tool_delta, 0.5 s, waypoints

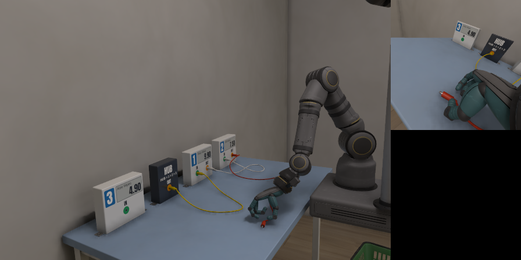R 193 474 928, -16 90 -41, -93 0 36, 13, tips 14 21 90, 14 58 91, 5 36 63. Base. Camera 489, -1 18 98, 100 5 0

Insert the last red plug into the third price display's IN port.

R496500518500501501501t500500501i500501501m500500500 B500500500
